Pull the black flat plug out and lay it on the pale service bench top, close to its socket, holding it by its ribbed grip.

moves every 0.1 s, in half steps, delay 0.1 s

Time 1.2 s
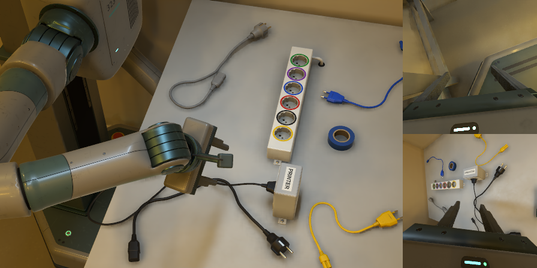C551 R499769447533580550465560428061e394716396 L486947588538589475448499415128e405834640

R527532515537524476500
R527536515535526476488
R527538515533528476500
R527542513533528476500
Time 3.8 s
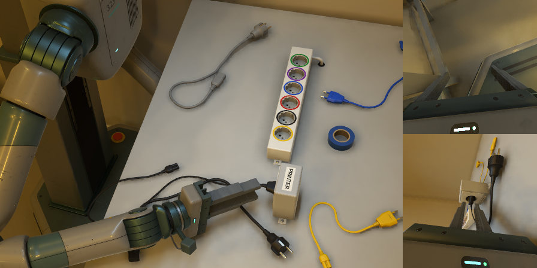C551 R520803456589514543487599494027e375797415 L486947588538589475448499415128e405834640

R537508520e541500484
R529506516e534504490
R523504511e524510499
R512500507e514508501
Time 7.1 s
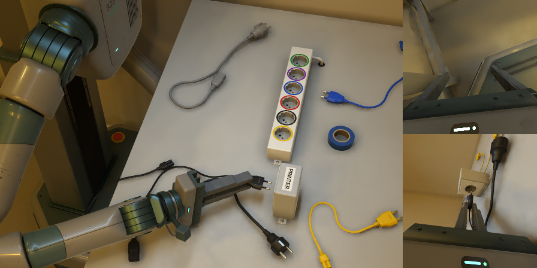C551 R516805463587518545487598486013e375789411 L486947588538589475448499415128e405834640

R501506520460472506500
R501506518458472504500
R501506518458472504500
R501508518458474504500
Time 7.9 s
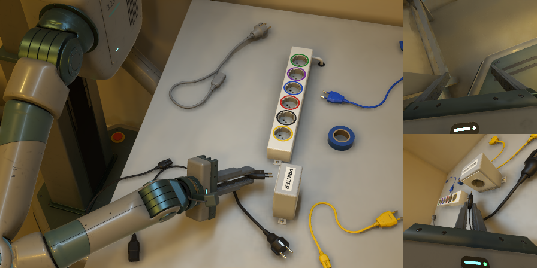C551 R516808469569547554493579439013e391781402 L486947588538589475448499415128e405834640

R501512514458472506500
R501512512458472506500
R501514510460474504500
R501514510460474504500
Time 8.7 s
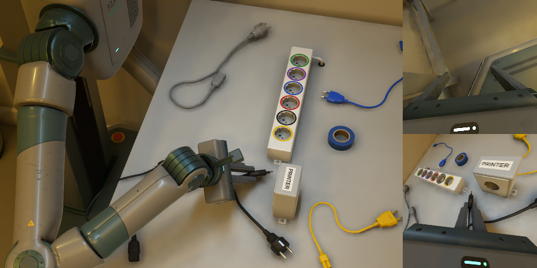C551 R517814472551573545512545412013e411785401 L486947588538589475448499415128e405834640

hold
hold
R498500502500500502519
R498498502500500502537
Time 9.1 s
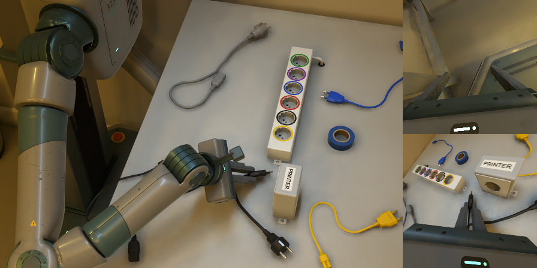C551 R517814472551574544514544411013e412785401 L486947588538589475448499415128e405834640

R498494502
R498490496
R494476494
R487452491
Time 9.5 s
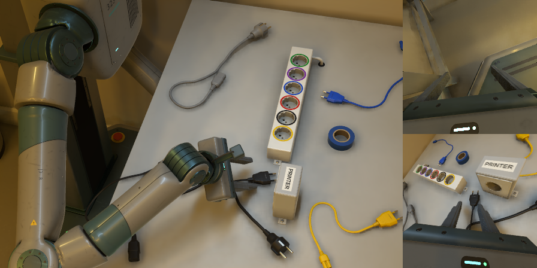C551 R517813472550574544513544411050e412785401 L486947588538589475448499415128e405834640

R479428485
R473412479
R467406476
R465410474
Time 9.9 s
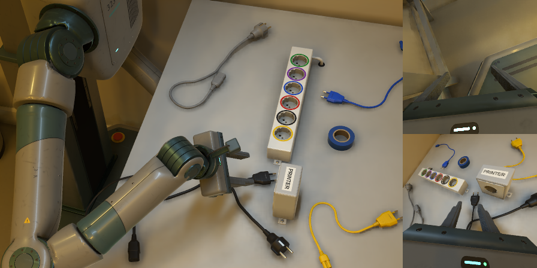C551 R514803469551574544513544411050e411778398 L486947588538589475448499415128e405834640

R467420476
R473434479
R481458489
hold
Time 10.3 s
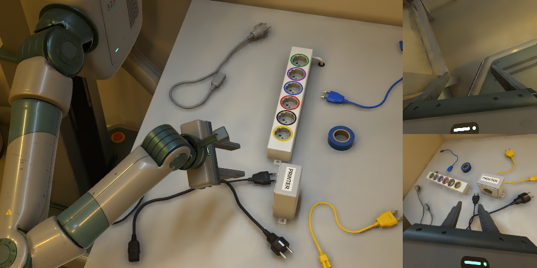C551 R509789465551574544513544411050e405767395 L486947588538589475448499415128e405834640

R496492500
hold
hold
hold
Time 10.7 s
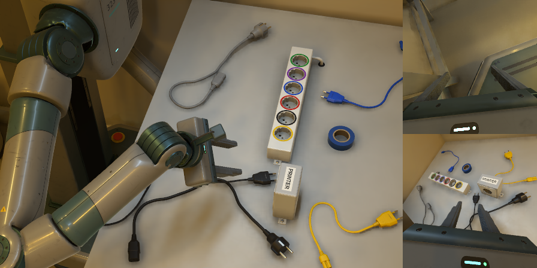C551 R507787464550574544513544411050e404765395 L486947588538589475448499415128e405834640

hold
hold
hold
hold
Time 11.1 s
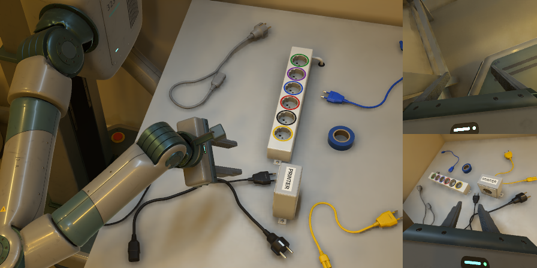C551 R507787464550574544513544411050e404765395 L486947588538589475448499415128e405834640

hold
hold
hold
hold
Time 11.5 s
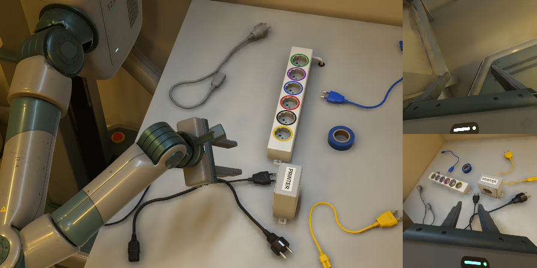C551 R507787464550574544513544411050e404765395 L486947588538589475448499415128e405834640

done
